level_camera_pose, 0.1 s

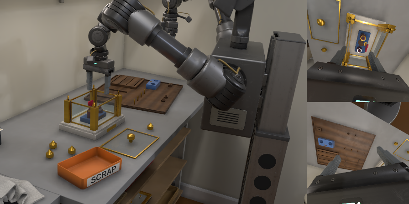R 93 340 1653, 0 100 0, 23 0 -97, 110. L -175 459 1329, 0 100 0, -90 0 44, 67. Base. Camera 1423, 3 35 94, 100 -8 0
R523585663500600500523500403110 L456615582500600500410500544067 B500500500

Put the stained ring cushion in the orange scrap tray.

L452616585500600500410500544067
